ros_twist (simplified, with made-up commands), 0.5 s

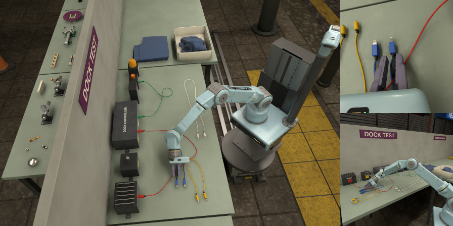R 799 51 35, 53 67 -51, 81 -58 9, 16. Base. Camera 1162 559 1297, -37 -52 -77, -78 62 -5

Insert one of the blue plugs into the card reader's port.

twist: {linear: {x: 0.005, y: 0.018, z: -0.035}, angular: {x: 0.02, y: -0.02, z: -0.01}}
gripper: {position: 0.016}
cmd_vel: {linear: {x: 0.000, y: 0.000}, angular: {z: 0.000}}
